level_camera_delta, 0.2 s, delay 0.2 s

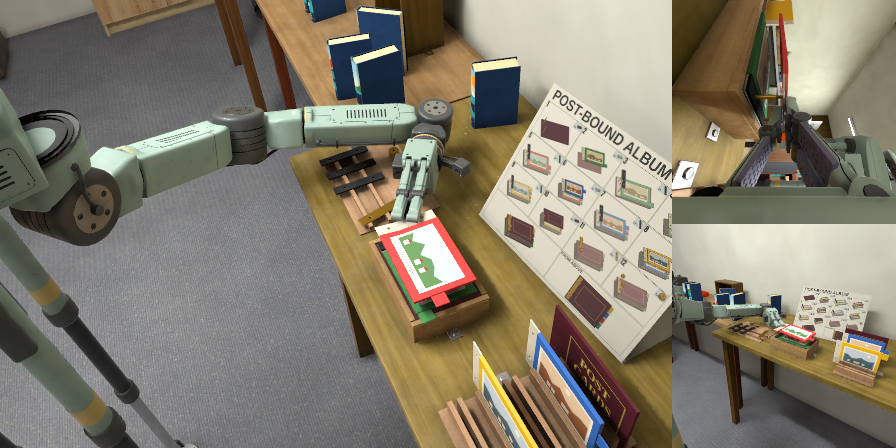R 4 734 721, -28 0 -96, 0 -100 0, 2. Camera 817, -11 71 70, 99 15 0

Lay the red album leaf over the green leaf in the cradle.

R500508500500500500498
